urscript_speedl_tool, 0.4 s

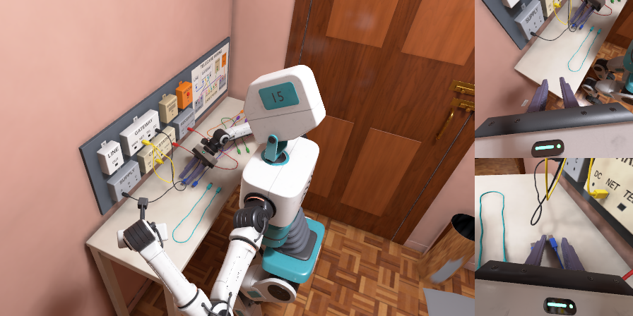R -176 1096 1086, -62 61 -49, -62 1 78, 40. L -231 884 619, -15 81 57, 97 0 25, 31. Base. Camera 1117, 4 66 75, 100 -6 0

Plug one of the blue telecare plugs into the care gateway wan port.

speedl(in_tool([-0.001, 0.000, 0.000, 0.00, 0.00, 0.00]), a=5) # right
rq_move(255) # right
speedl(in_tool([0.000, 0.000, 0.000, 0.00, 0.00, 0.00]), a=5) # left
rq_move(194) # left
set_base([0.000, 0.000, 0.000])
